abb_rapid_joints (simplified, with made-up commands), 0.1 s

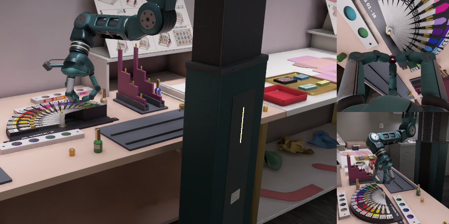R joints -6 1 85 38 -96 77, 354 97 86, 0 -1 -100, 35 -94 1, 16, tips 0 -17 136, 14 8 137, -14 8 137. Torso joints 835. Base. Camera -741 1040 564, 58 -74 -33, -78 -63 4
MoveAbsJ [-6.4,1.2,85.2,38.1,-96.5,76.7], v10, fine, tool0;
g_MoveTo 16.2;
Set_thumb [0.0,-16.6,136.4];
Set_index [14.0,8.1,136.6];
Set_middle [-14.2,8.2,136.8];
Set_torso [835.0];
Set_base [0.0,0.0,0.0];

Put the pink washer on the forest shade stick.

MoveAbsJ [-12.0,7.2,78.8,38.8,-96.4,76.1], v300, fine, tool0;
g_MoveTo 1.4;
Set_thumb [0.0,-13.6,134.5];
Set_index [10.0,5.1,133.7];
Set_middle [-9.4,5.3,133.6];
